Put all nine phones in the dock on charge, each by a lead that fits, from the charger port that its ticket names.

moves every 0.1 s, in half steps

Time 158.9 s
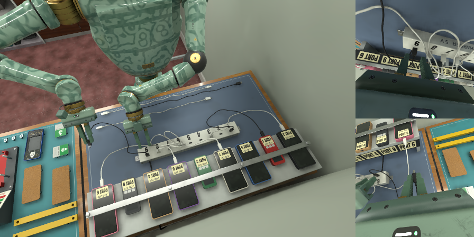C563 R411671314520571432404500471011e336602367 L460687316520571432596501529029e514633380

R522500496 L496438543500500500500e524488495
R536502492 L508440538
R553502489 L521448535
R569502487 L538458532
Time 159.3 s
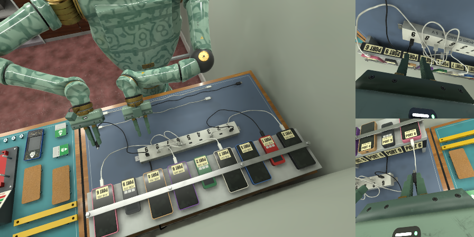C563 R420672312520571432404500471011e342603360 L463675324520571432596501528029e521631380

R577504481 L555468527
R579506473e576504441 L570478525e572490511
R575512466 L582486524e580488517
R568514462 L589492524e586490525
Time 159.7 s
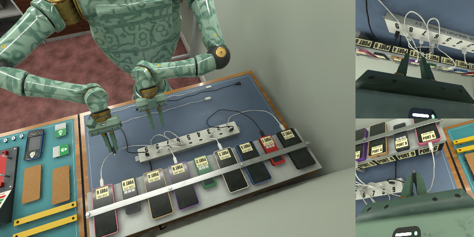C563 R437674305520571432404499471011e358604348 L479671330520571432596501528029e536629383

R555520456 L570496518e568492524
R536526448 L535498510
R517522455 L508500502
R504510478
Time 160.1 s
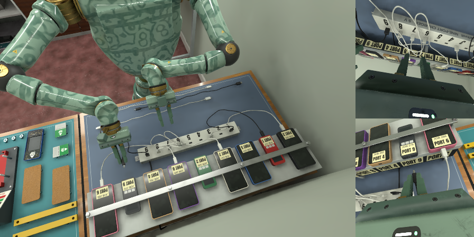C563 R444679296520571432404500471011e369606343 L486671331520571432596501529029e545628386

hold
hold
hold
hold
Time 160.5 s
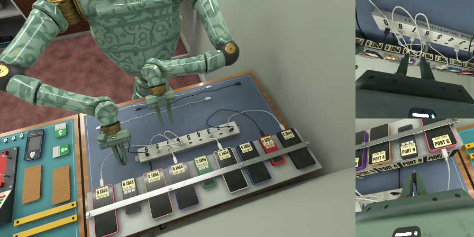C563 R444679296520571432404500471011e369607343 L486671331520571432596500529029e545628386

R508498481501500498500
R519498464
R520498460
R516498467
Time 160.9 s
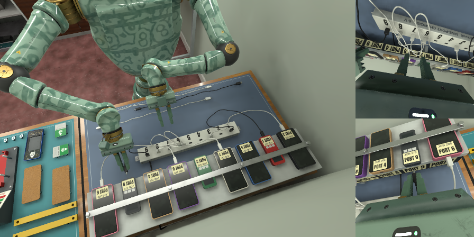C563 R448679289520571433404500471011e373606341 L486671331520571432596500529029e545628386

R509496476
R505498485
R502502492
R501504496
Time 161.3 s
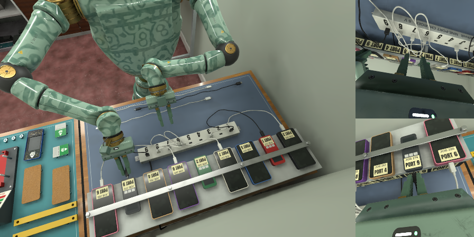C563 R449679286521571432404501471011e375606341 L485670332520571432596500529029e545628386

R502504492498500499500
R504502487498500499500
R503502488498500499500
hold
hold
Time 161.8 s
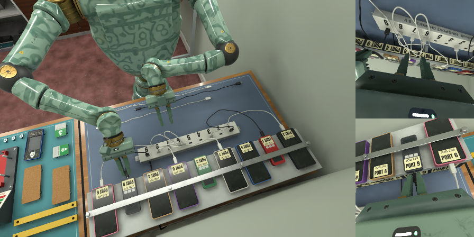C563 R449679285521570432404501471011e376607341 L485670332520571432596500529029e545628386

R504502487
R506502481498500499500
R507504477496500499500
R507504475
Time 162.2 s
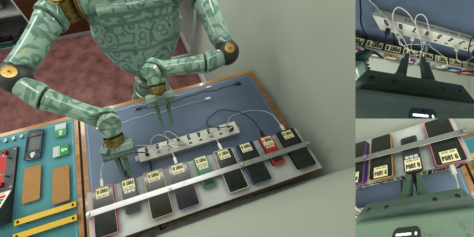C563 R449679284521570432404501471011e377607340 L485670332520571432596500529029e545628386

R506502481
hold
R506502481
hold
R505502483
R502500492498500499500
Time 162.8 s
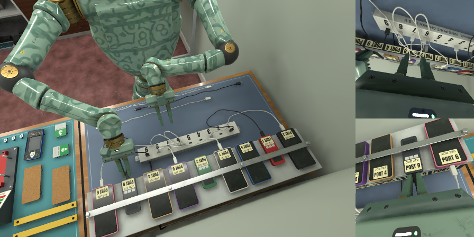C563 R449679284521570432404501471011e377607340 L485670332520570432596500529029e545628386

R499500502502500501500
R499498504
hold
hold
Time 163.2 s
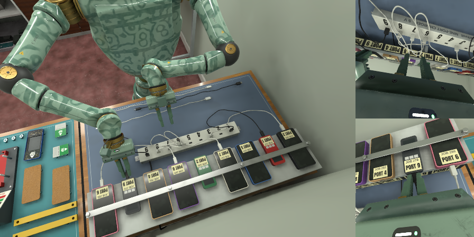C563 R449679284521571432404500471011e376607340 L486671331520571432596500529029e545628386

hold
R501500504500500500514
hold
hold
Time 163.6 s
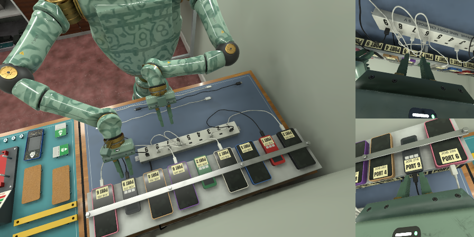C563 R449679284521571432404500471025e376607340 L486671331520571432596500529029e545628386

hold
R499494504500500500503 L501500502502502501503
R493476525 L514504517509508497500
R485458550500502500500 L526508533515514490500
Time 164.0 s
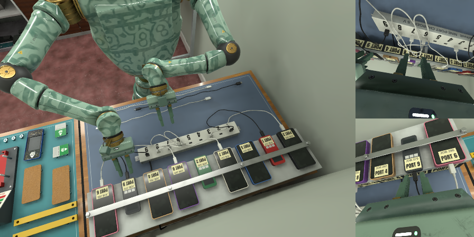C563 R448677286521571432404500471028e374606341 L487671333519573434596499526032e547628387

R481462557500508500500 L529508538521518485500
R482478555500514500500e484486504 L525508535525522485500
R481488549500520500500 L524510532527522485500
R480494546500522500500 L526508531527522485500
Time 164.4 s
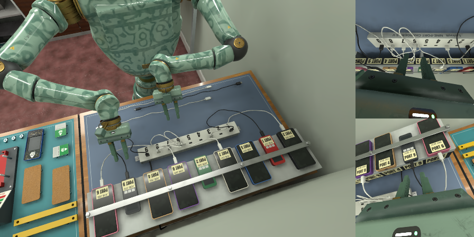C563 R444672298514571431402501480028e370603342 L493673340518581445598485509032e553624389

R478500546500526500500 L524506530525522485500
R477504543500528500500 L524508532525520485500
R476508539500530500500 L526508533527520485500
R475512536499530502500 L526508531527522485500
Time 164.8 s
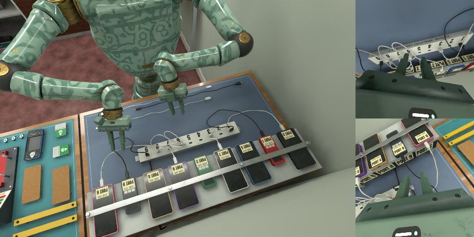C563 R439672307500571429400501501028e372606342 L498675347520589458596474489032e557621390

R475510536499530502500 L524508532525522485500
R475510536500530500500 L524508532526522483500
R475510536500530500500 L524508532528522483500
R473512536500532500500 L524508530525522485500
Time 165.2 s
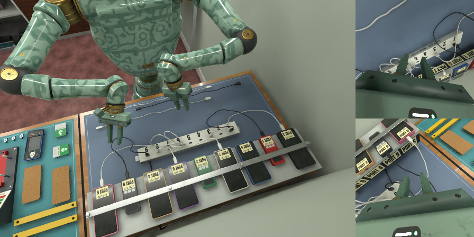C563 R433675315484571431403501523028e376609341 L503677354525593473588467467032e559618390

R472512538500532500500 L524508532525522485500
R475510536500530500500 L524508532525520485500
R473512536502530501500 L522508531527520485500
R473512536502530501500 L524508530527522485500
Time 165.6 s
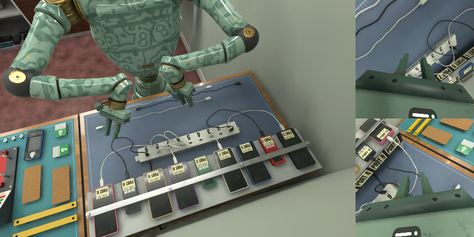C563 R427677323469571437411501545028e380611340 L509679361532594487577466446032e560615390

R473510536499530502500 L524508530525522485500
R475510536499532502500 L524506532525522485500
R475510536500532500500 L524506532525522485500
R474512538500530500500 L524506530525522485500
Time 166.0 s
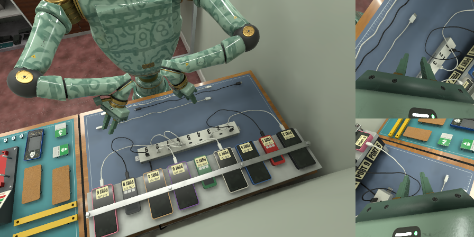C563 R421680331455570445423500564028e385609339 L514681368542591498562470428032e559614389

R474512538500530500500 L524506530526522483500
R475512536500532500500 L524506530526520483500
R475516534502530501500 L523508528525520485500
R478518531502530501500 L521512527525522485500
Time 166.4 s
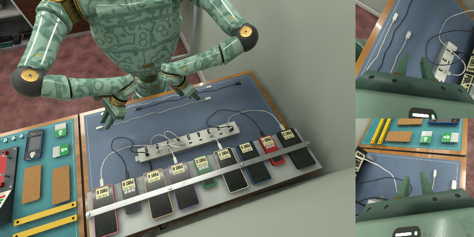C563 R416683339443570457440500580028e389608338 L520683374553584508546479414032e557612387

R478522531500530500500 L520518525525522485500
R481528530501528498500 L518522524525522485500e485522495
R481532528501524498500 L518528524525520486500
R482536526500522500500 L518536524522518488500
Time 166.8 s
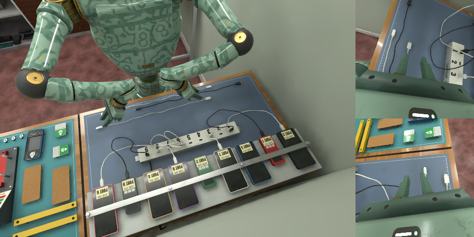C563 R411689345436571470458500591028e390610338 L524688380564576514529493405032e554617386

R482542526500518500500 L520544525515512490500
R482544526500510500500 L519546527510508495500
R489528516500504500500 L511530518505504497500
R496508505
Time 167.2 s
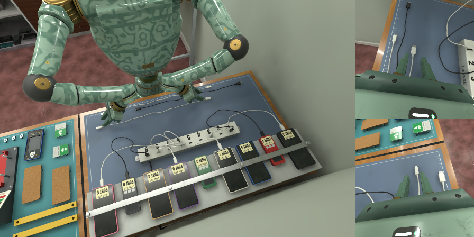C563 R408697350433570476466500594028e390617340 L528696384569571516522500403032e553623388

hold
hold
R484512497500504500491e479514506 L517512505500496500491
R470526495500508500500 L534526512500494500500
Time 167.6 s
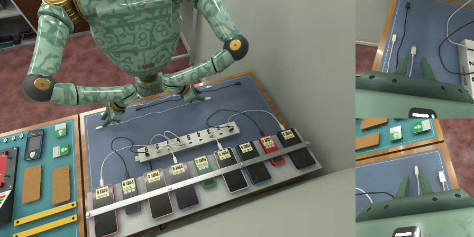C563 R406698350433570477468500595019e388618340 L529698384569571517523500403032e554624389

R468532495500506500500 L535530515500492500500
R472530496500504500500 L530528511498494499500
R480524498500504500500 L522524509498496499500e517524528
R488520499 L515522506500498500500
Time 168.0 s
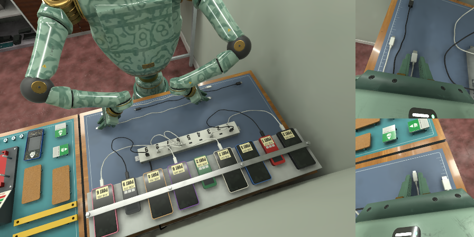C563 R400705348432570480472500596019e383622343 L536704387568571520528500404023e559629395

R494518498 L507518504
R498514499 L504516501
R500508500
hold
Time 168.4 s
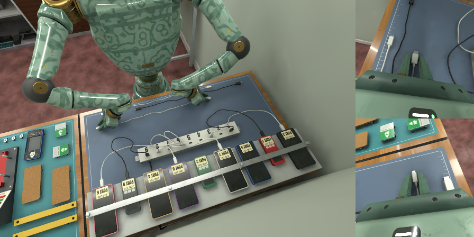C563 R400707348432570480472500596019e383624343 L537707387568570520528500404023e559632397

hold
R500502500 L500502500
R500500500501500498481 L500500500499500502477
hold
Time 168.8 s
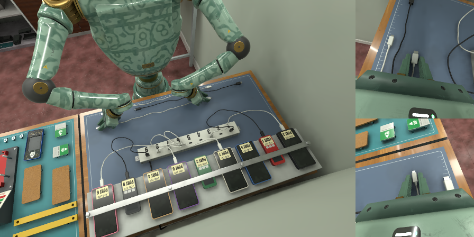C563 R400707348432570480472500596015e383624343 L537707387568571519528499404015e559632397

hold
hold
R500498500 L499496502
R502484501 L498484501
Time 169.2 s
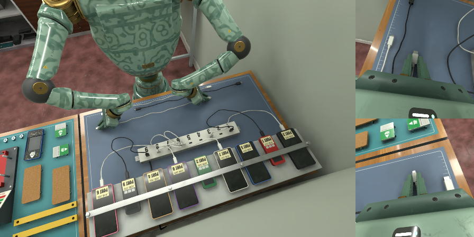C563 R400707348432570480472500596011e382624343 L537706387568571520528500404015e559632397

R503466503 L496468499
R503454503 L496454499
R503454503 L496452499
R504470501 L496470499
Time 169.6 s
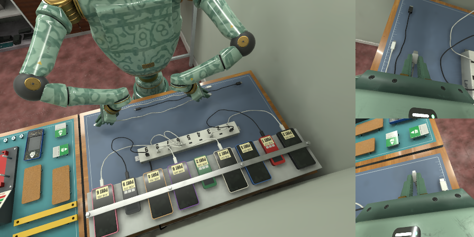C563 R401698349432571480472500596011e382617341 L536697387568571519528499404015e560624394

hold
hold
hold
R517482492500490500500 L495482488493492504500
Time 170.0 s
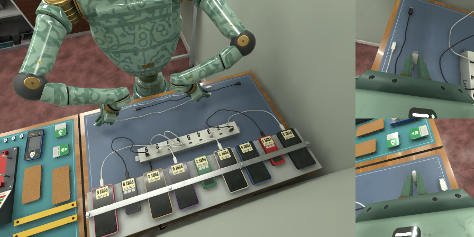C563 R401697348432570479471500596011e382616341 L536696387567571520529499404015e560623393

R532466482500482500500 L490466476483484509500
R537460480500476500500e519480491 L491464472475480514500e526478512
R537462482500472500500 L491468474475480515500
R534464483500472500500 L492470479475480514500
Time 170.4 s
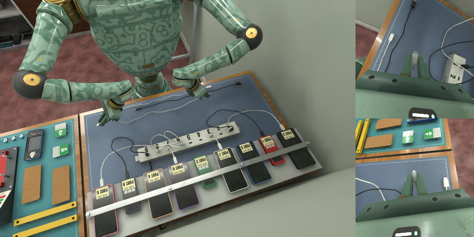C563 R409689344437571467453500588011e386612339 L534689381557581515543486411015e565618395

R532466482500472500500 L492470479473478513500
R534468483500472500500 L492470477473478515500
R536468484498472499500 L490470476473478515500
R537472482498472499500 L490474476473478515500
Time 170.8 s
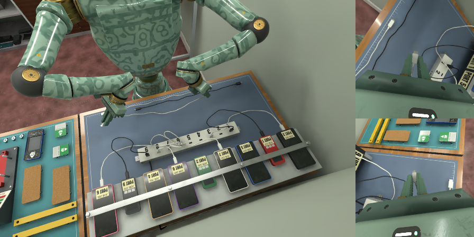C563 R417682340446571454435500576011e390607338 L532682376546589506560474424015e570614399

R537476480500470500500 L491476474473478515500
R538480478500470500500 L491480472473480513500
R540484478500472500500e499510502 L490484472473480513500
R542488477500472500500 L486490469475478515500
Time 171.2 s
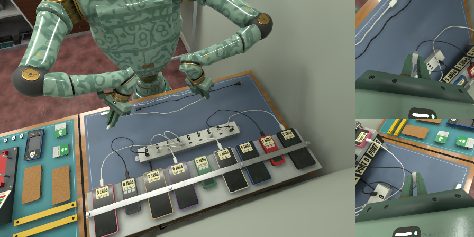C563 R426678335457571444420500560011e391607338 L529678369536593494574468441015e574613403

R543492475500472500500 L485494466475478515500
R543494475498470499500 L487498467473480515500
R542496477498470499500 L487498465473480515500
R544494478500470500500 L485498464473478515500
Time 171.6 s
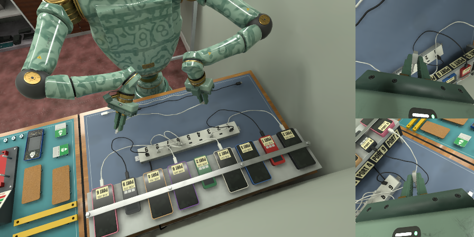C563 R436677330471571435409500541011e390611338 L527678361527594481586467461015e575615406

R547494476500472500500 L485498464473478515500
R545496476498472499500 L485498464473480515500
R544496478500470500500 L487496465473480515500
R546494478500470500500 L487496467473478515500
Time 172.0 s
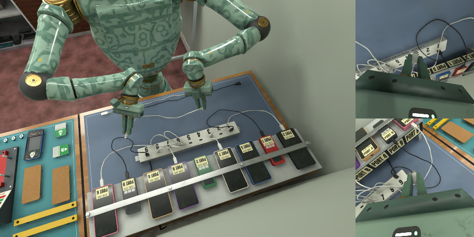C563 R446676324485570431402499520011e389614339 L524677353521591465594471482015e575618407

R546496478501470498500 L487496467473478515500
R546496478501470498500 L487496465473478513500
R544496478500470500500 L487496465471480512500
R542496477500470500500 L487496465471480514500
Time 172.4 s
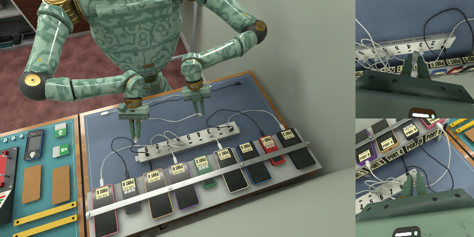C563 R456675319501571429400499498011e389614339 L521677345519585450598480503015e574623408

R540498476501472498500 L489496466473478515500
R537502473501474498500 L493502469475480515500
R532506468501476498500 L494510469475480514500
R529510465500478500500 L499518468476482512500
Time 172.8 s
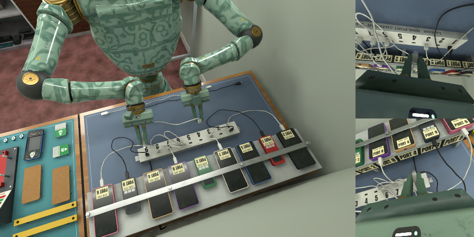C563 R464676313515571431402500479011e389612339 L520678338519576438597493522015e572628408

R526514462500482500500 L501526467478486510500
R521520458501488498500 L506540464486490506500
R515522456501494498500 L510546465493494504500
R506516473 L506530479
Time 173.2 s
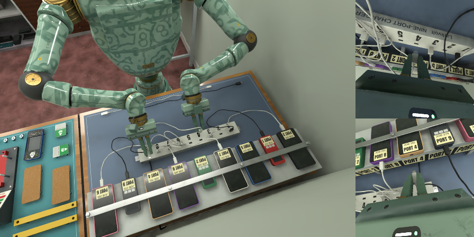C563 R468680304520571432404500471011e390613339 L521686330520571432596500529015e569634409

R500504492 L504510495
R499498502
hold
L500500500
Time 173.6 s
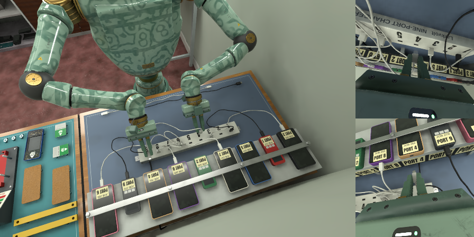C563 R468680303520570432404500471011e390613339 L521687330520571432596500528015e569634409

R501500498 L501502498
R506496481 L503510490
R509492461 L505522483
R511492455 L503526482499500502500
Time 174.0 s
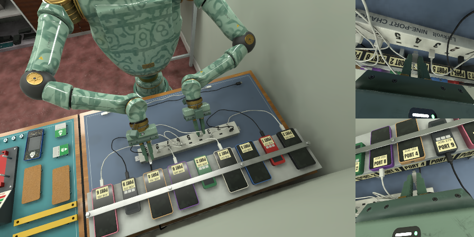C563 R470679298520571432404500472011e392612338 L522690327520571432596500529015e567635408

R511494462 L501524488
R508494473 L501520496
R505496483 L500516500
R502500492 L500510500
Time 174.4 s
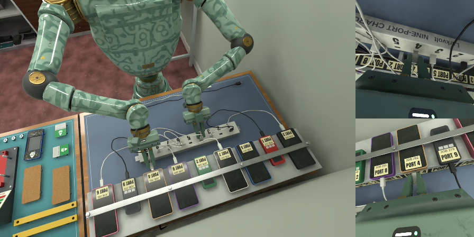C563 R472679292520571432404500472011e394611338 L522694326520571432596501529015e566637408

R501504496 L501506498
R501504490 L501508498
R503502484498500499500 L501514498502500501500
L501514498
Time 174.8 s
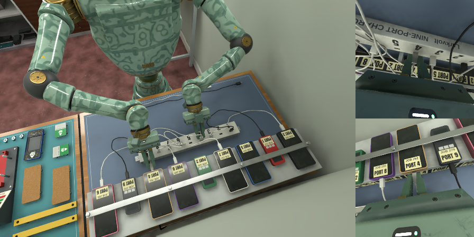C563 R472679292520571432404500471011e395612338 L522695326520571432596501529015e566637408

R503500488
hold
hold
R505500485496500499500 L501516498
R506500481 L501520498504500501500
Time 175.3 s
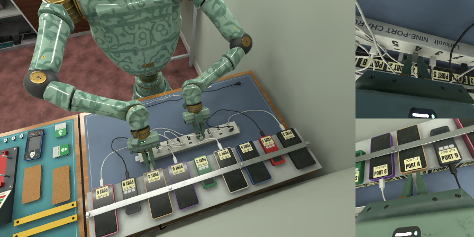C563 R472679291520570432404500472011e395612338 L522696326520570432596500529015e565638408

R506502479494500498500 L501524498506500502500
R506502479 L501524498
R506502479
hold
hold
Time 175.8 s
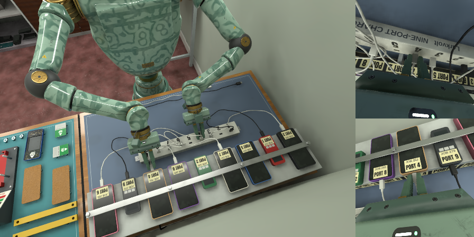C563 R472679291521570431404500472011e395612338 L522696326520570432596500529015e565638408

R502500492500500500500 L501510498504500501500e501494496
R499498502502500501500 L500498500502500501500
R499498504 L500496500
R501498504
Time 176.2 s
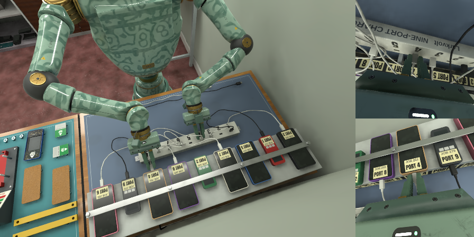C563 R472679291520571432404500471011e395612338 L522696326520571433596500529015e566637408

L500496500498500499500
hold
hold
R499498504501500498514 L500496500498500501514
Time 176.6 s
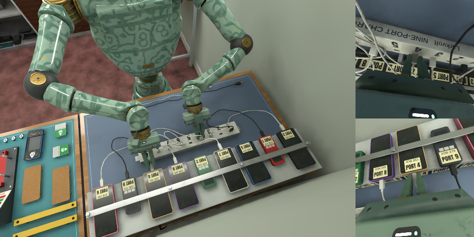C563 R472679291520570432404500472015e395612338 L522696326520571433596501529015e565637408

hold
hold
R500500500
R499496504499500502507 L498496506
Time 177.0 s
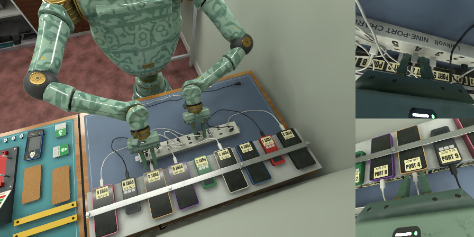C563 R472679291521570432404501472032e394612338 L522696326520571432596501529029e566637408

R492478527 L491468531502502499500
R485460550500502500500 L484440554505504497500
R481462559500508500500 L486434554508508494500e523474507
R479478556500514500500 L487440544513512491500e518466495
